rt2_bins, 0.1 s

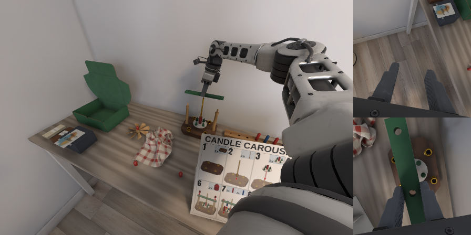R 518 -519 261, 15 9 -98, 52 -86 0, 25. L 380 279 433, 56 0 -83, 0 -100 0, 40. Base. Head -36 37. Camera 110 -51 560, 64 -47 -61, -59 -81 0

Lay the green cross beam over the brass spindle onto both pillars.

0 128 128 125 128 128 128 255 128 128 128 128 128 128 163 128 128 128 128 128
